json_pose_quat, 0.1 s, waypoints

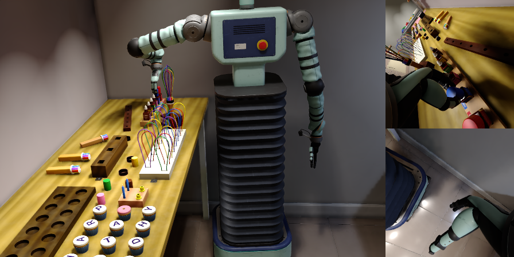R 55 -335 555, -67 24 -70, 64 -27 -72, 81, tips 13 -10 103, 18 89 104, 3 90 105. L 294 477 923, 20 -2 -98, 98 -4 20, 19, tips 13 -22 104, 20 -54 105, 5 -54 105. Base. Camera -1944 196 1588, 93 4 -37, 2 -100 -6
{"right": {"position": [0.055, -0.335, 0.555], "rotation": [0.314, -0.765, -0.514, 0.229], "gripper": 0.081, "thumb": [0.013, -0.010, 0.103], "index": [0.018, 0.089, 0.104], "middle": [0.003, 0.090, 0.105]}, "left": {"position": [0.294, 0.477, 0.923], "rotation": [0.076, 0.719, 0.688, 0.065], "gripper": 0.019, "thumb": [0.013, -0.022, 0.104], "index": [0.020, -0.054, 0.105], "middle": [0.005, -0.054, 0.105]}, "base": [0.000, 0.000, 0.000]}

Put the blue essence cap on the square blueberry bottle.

{"right": {"position": [0.056, -0.335, 0.555], "rotation": [0.315, -0.764, -0.514, 0.230]}, "left": {"position": [0.294, 0.476, 0.922], "rotation": [0.085, 0.836, 0.539, 0.054], "gripper": 0.004, "thumb": [0.014, -0.034, 0.101], "index": [0.019, -0.048, 0.103], "middle": [0.005, -0.048, 0.103]}, "base": [0.000, 0.001, -0.001]}
